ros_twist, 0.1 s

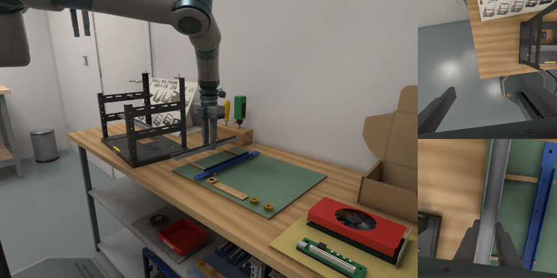R 627 -346 863, 0 0 -100, -4 -100 0, 30. L 473 399 1306, 0 0 -100, 0 -100 0, 128. Base. Camera -76 -1057 1219, 67 68 -31, 71 -70 0

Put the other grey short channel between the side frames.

right_twist: {linear: {x: -0.079, y: 0.009, z: 0.217}, angular: {x: 0.00, y: -0.03, z: -0.74}}
right_gripper: {position: 0.000}
left_twist: {linear: {x: -0.004, y: -0.001, z: 0.002}, angular: {x: 0.00, y: 0.00, z: 0.00}}
left_gripper: {position: 0.128}
cmd_vel: {linear: {x: 0.000, y: 0.000}, angular: {z: 0.00}}
